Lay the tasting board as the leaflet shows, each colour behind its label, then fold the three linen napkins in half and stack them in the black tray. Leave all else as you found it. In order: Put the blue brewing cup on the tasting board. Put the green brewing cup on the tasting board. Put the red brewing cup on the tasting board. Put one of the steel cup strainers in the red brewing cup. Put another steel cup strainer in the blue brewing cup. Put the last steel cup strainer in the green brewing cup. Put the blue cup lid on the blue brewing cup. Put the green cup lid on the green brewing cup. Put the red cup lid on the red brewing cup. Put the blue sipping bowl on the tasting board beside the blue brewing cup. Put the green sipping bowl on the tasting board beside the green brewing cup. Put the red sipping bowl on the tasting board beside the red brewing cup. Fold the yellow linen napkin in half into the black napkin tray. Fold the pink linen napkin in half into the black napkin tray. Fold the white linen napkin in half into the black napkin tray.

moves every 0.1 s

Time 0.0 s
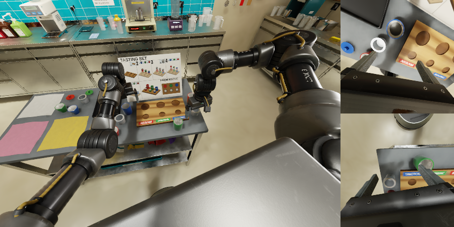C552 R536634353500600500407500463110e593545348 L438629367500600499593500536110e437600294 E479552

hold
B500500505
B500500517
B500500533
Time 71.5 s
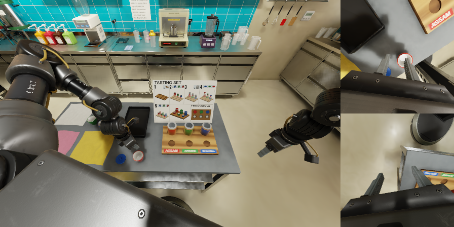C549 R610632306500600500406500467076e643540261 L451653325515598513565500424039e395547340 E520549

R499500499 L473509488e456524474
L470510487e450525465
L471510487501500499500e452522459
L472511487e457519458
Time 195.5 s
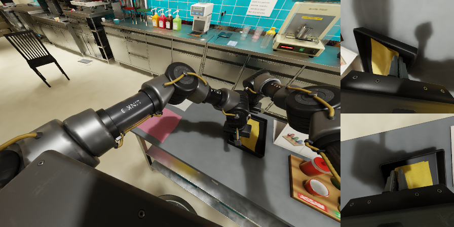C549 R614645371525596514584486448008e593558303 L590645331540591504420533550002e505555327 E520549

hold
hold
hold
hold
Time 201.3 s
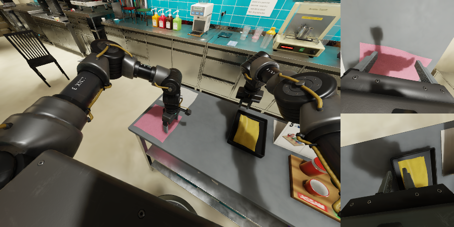C549 R608627373522597510584486448029e583551306 L501644352500600500447500415102e447549352 E520549

L500514500
L501511500
L500507500
hold
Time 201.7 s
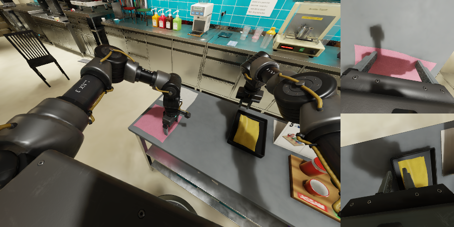C549 R608627373522597510584486448029e582551306 L501649352500600500448500415105e447552352 E520549

L500502499500500500497
hold
hold
hold
hold
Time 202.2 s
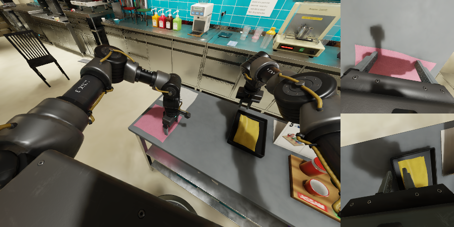C549 R608628373522597510584486448029e583551306 L502649352500600501448501415102e447552352 E520549

L502502498
L505502497
L508502494499500500503
L511502492
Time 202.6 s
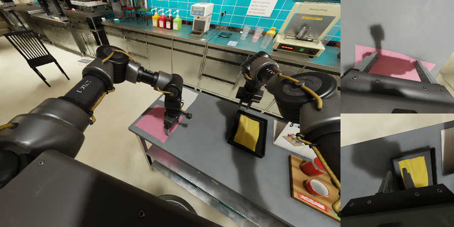C549 R608627373522597510584486448029e583551306 L504649351500600501448501415102e449552352 E520549

L514502491
L516502490
L518502489499501500497
L520502488
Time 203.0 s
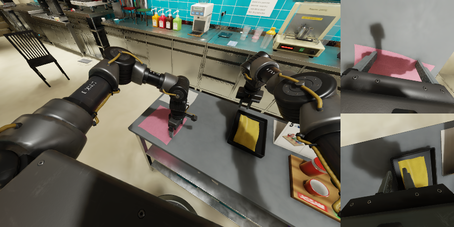C549 R608627373522597510584486448029e583551306 L510649347500600501448501415102e455553351 E520549

L522502486
L522502486
L522502486e522502495
L522502486e523502495
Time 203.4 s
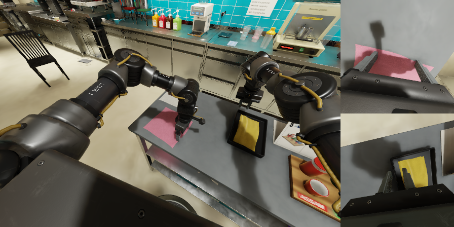C549 R608627373522597510584486448029e583551306 L519649342500600501448501415102e464554349 E520549

L523502486e523503494
L522503486499500500503e524502494
L522502485e522504493
L523502485499501500500e522505492
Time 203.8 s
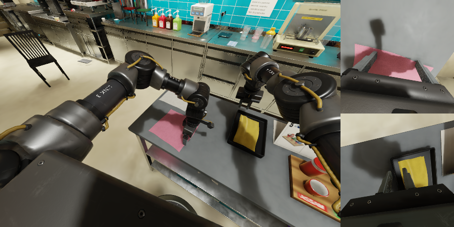C549 R608628373522597510584486448029e583551306 L528649337500600501448501414105e473555346 E520549

L523503486499501500497e522504491
L522503486e522504491
L522503485e521502490
L523503485e521502489
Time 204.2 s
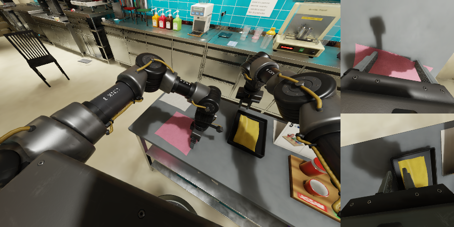C549 R608628373522597510584486448029e583551306 L537649332500600501448501414102e482555343 E520549

L523503485e520506489
L523503485e521507489
L521503486e519502488
L520503486499501500503e519503488
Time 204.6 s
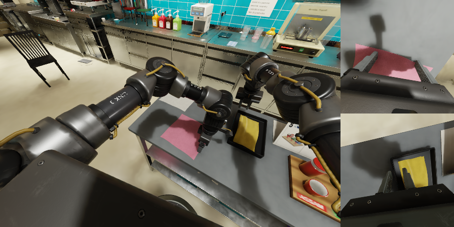C549 R608628373522597510584486448029e583552306 L546650326500600501448501415102e491557338 E520549

L518503488
L517503489
L514503491499500499497
L512503492
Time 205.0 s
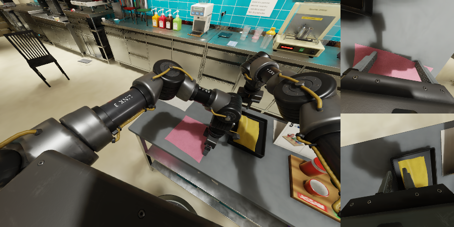C549 R608628373522597510584486448029e583551306 L551649323500600501448501414102e497556334 E520549

L510503493499501500500
L508503494499501500500
hold
hold
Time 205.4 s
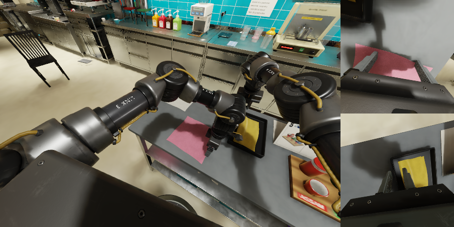C549 R608628373522597510584486448029e583551306 L553649322500600501448501415102e499557332 E520549

hold
R498501499500500501500 L502496498499501500503
R495501498499501502503 L502490498
R492500497499501502500 L500486499499502500500e498487502
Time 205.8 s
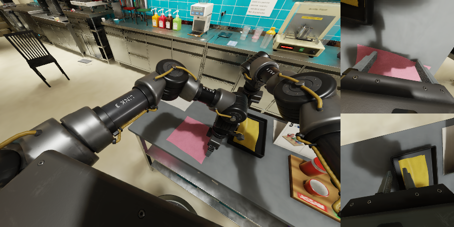C549 R606628372520598509584487447032e582551306 L553646321500600501447500415105e498555332 E520549

R487500497499501502503 L496486499499505499494e495484504
R485499496499502503500 L492490500500509500500e495487504
R483500495499502504500 L490496500500513500492e494492504
R483501495498502504500 L489499499500515500494
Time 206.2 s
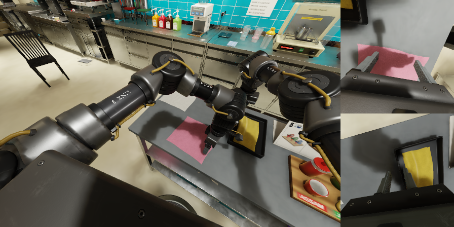C549 R601628371517598507583490446033e584550305 L551643321500600500437500423097e497550334 E520549

R481500495498503505504e500494500 L489498499500517500492
R477501494498503506500 L488499499500517500500
R475500493498503506500 L487498499500517500495
R473501492498503506500 L488498499500517500500
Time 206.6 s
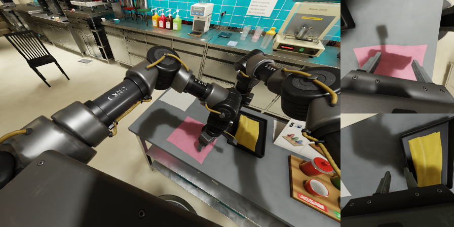C549 R589628368508600503581495442037e583548305 L545642321500600501417500444084e493548336 E520549

R472501492498503506503e503493498 L488498500499517500495
R472502492498503506500e503493498 L488498499499517500500
R472503492498503505500e502495499 L487498499500516500495
R473505492e502496499 L488498499500517500500
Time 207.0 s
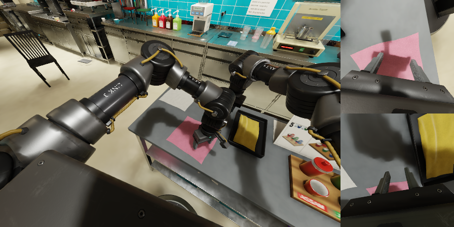C549 R577629365501600500579500438040e585545305 L540641320500600500406500467074e489545338 E520549

R474506492e501501500 L488498500500517500495
R474508492e499502500 L488498500500517500500
R474509492e497503501 L488498499500516500495
R475508492 L488498499500517500500
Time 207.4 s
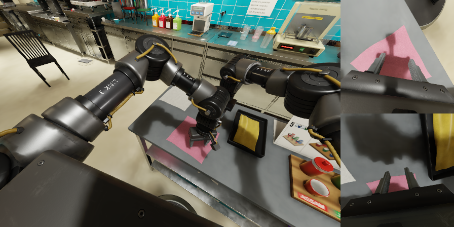C549 R567632361501600500579500438040e584545305 L535640320500600500401500489064e485542340 E520549

R476507493 L488498500500517500495
R478507493 L488499499500517500500
R479506494 L488498499500517500495
R481506494 L488498499499517500500e493492502
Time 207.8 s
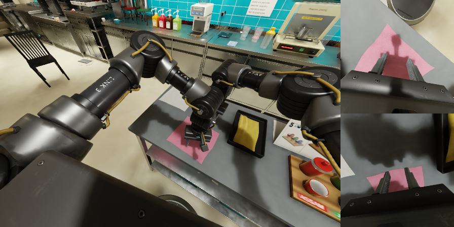C549 R556636358500600500579500438040e582547306 L529640320500600500402500519054e482540341 E520549

R484505495 L488498499499516500495
R486504496 L488498499500516500500
R488504496 L488499499500517500496
R490503497 L488499499500516500500
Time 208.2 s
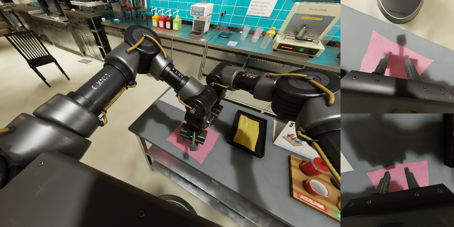C549 R550638356500600500579500438040e579549306 L524639319500600500410500543045e478537343 E520549

R493502498 L490498499500514500497
R495501498 L492498500500512500500
R497501499 L493499500500510500500
R498501499 L495499500500507500500
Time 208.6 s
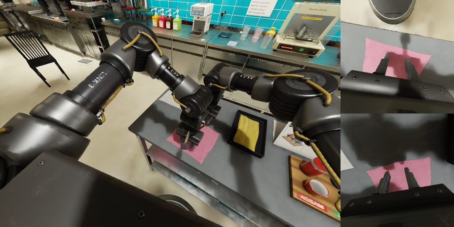C549 R548639356500600500579500438040e578550306 L520639319500600500419500558042e476536344 E520549

L496499499500504500500
R499500499 L498500499500503500500
L499500500
R499500500
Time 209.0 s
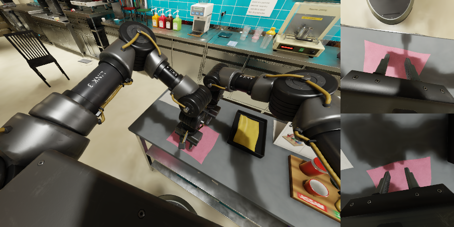C549 R548639356500600500579500438040e578550306 L520639319500600500421500561042e475535344 E520549

hold
hold
hold
R500503500 L500503500500501500500
R500507500 L499507500
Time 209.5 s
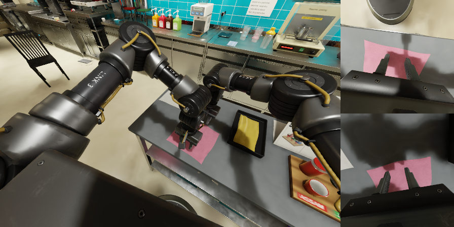C549 R548639356500600500579500438040e578550306 L520639319500600500421500561042e475536344 E520549

R499510500 L499509500
R498511500 L499510501
R499511500 L499512500
R499512500 L499512500
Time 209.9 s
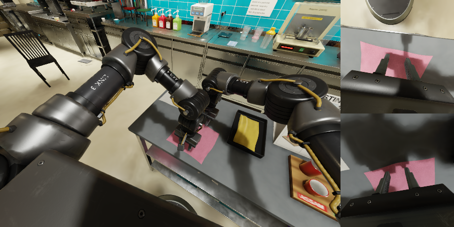C549 R547643356500600500579500438040e577553307 L519643320500600500421500562042e475540344 E520549

R499511500 L500511500
R500510500 L500510500e502505500
R500508500 L500508500
R500507499 L500506500
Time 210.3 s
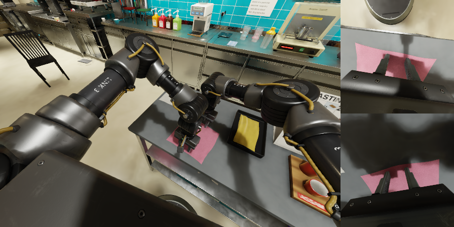C549 R547648356500600500579500438040e576556307 L519648320500600500421500562042e476542344 E520549

R500505499 L500505499
R500504500 L500504500
L500503500500500500497
L500503500500500500496
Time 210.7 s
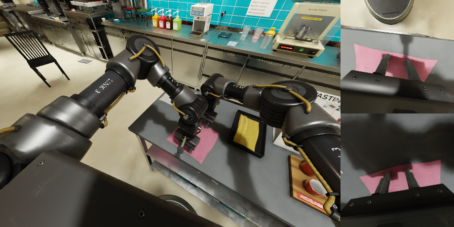C549 R547649356500600501579500438040e576557307 L519649320500600501421500562042e477544345 E520549

L500503500500500500509
hold
hold
hold
hold
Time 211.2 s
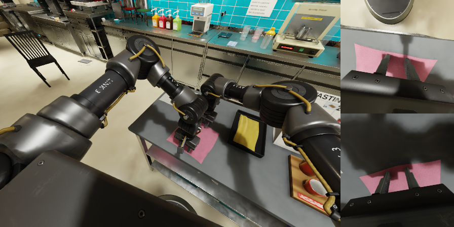C549 R547649356500600501579500438040e576557307 L519649320500600501421500562040e477544345 E520549

R500503500499500501497 L500503500499500500497
R500503500499500501508
R500503500500500500497
L500503500500499500497
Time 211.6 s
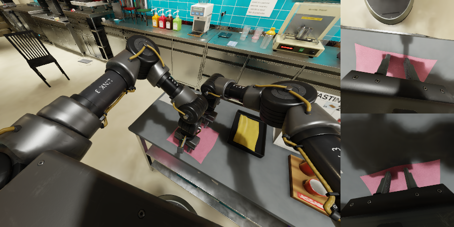C549 R547649356500600500579500438035e576557307 L519649320500600500421500562035e477544345 E520549

R500503500500500500497
L500503500500500500497
R500503500499500500497
L500503501500500500497
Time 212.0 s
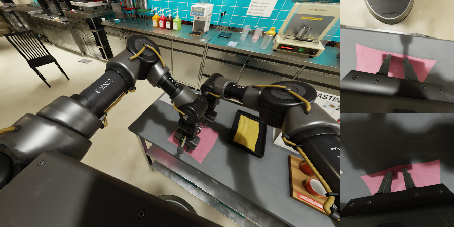C549 R547649356500600500579500438030e575557307 L519649320500600501421500561031e477544345 E520549

R500503500500500500497
L499503501500500500497
R501503500499500500497
L500503501499500500497
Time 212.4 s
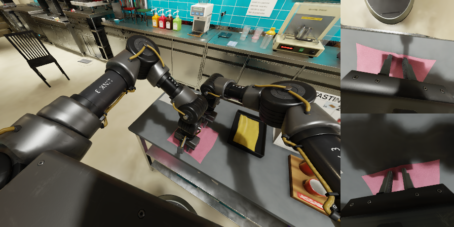C549 R547649356500600500579500438025e575557307 L519649320500600501421500561029e476544345 E520549

R500503500500500500497
L500503501500500500497
R501503500499499501497
L501503500500500500497
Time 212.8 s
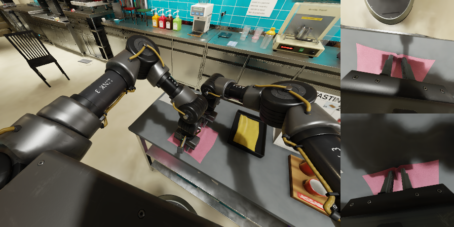C549 R547649356500600500579500439020e576557307 L519649320500600500421500561021e476544345 E520549

R501503500500500500497
L500503500500500500497
R500503500500500500497
L500503501500500500497
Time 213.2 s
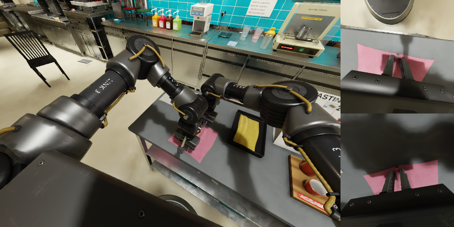C549 R547649356500600500579500439016e576557307 L519649320500600501421500561019e477544345 E520549

R500503500499500500497
L500503501500500500497
R500503500500500500497
L500503501500500500497
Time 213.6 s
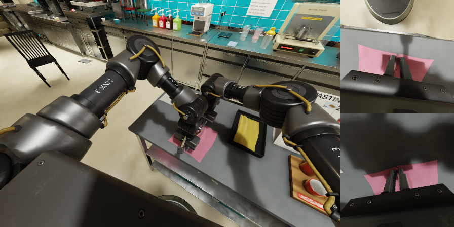C549 R547649356500600501579500439011e576557307 L519649320500600501421500562012e477544345 E520549

R501503500499500500497
L500503501500500500497
R501503500500500500497
L500503501500500500497
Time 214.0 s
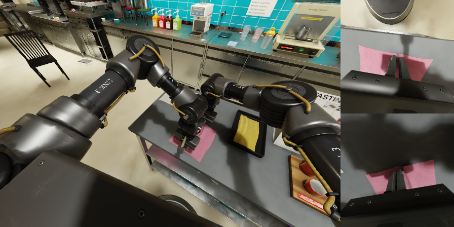C549 R547649356500600501579500439002e576557307 L519649320500600501421500562009e477544345 E520549

hold
hold
L500503501500500500497
hold
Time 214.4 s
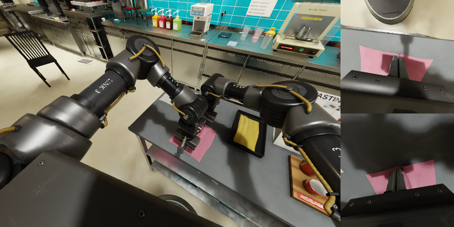C549 R547649356500600501579501439002e576557307 L519649320500600501421500562002e477544345 E520549

hold
R502503499499500500497
hold
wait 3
R502503499499501500512
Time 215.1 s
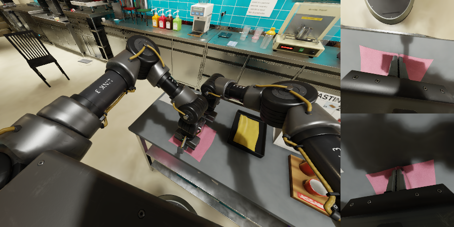C549 R547649356500600501579501439002e576557307 L519649320500600500421500562002e477544345 E520549

hold
hold
hold
R502503500499500499510
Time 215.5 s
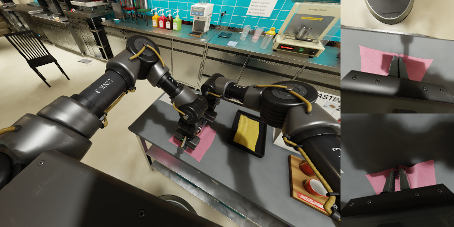C549 R547649356500600500579501438020e576557307 L519649320500600500421500562002e477544345 E520549

hold
hold
R501503499500500500500
R501503499500500500509
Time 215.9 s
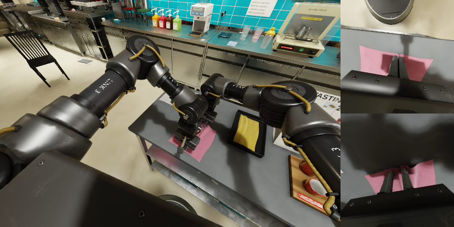C549 R547649356500600501579500439029e576557307 L519649320500600500421500562002e477544345 E520549

hold
hold
hold
R502503500499500500509
hold
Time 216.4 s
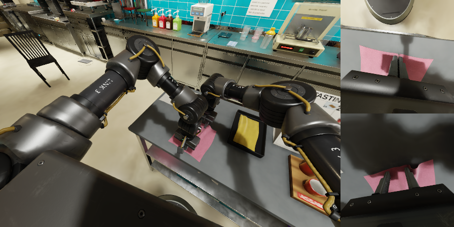C549 R547649356500600500579500439040e575557307 L519649320500600501421500562002e477544345 E520549

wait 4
R501502500
R501500500
R502498500
R502497499
R502497499
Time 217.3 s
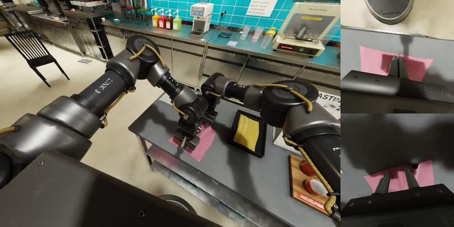C549 R548649356500600500579500439040e576557307 L519649320500600500421500562002e477544345 E520549

R501498500
hold
R500500500
hold
hold
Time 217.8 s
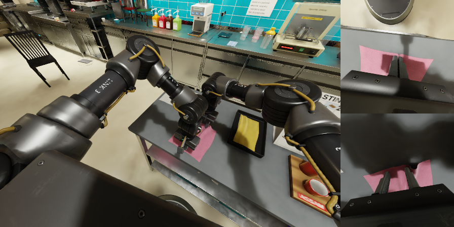C549 R548648355500600500579500439040e577556307 L519649320500600500421500562002e477544345 E520549

hold
hold
hold
R500501501
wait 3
R502500499500500500497
R504500498500501500495
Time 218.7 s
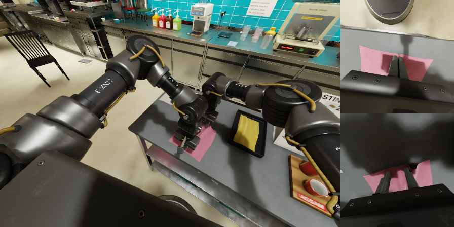C549 R549648355500600500579500438035e577556307 L519649320500600500421500562002e477544345 E520549

R505501497
R505502497
R503503498
R501504499
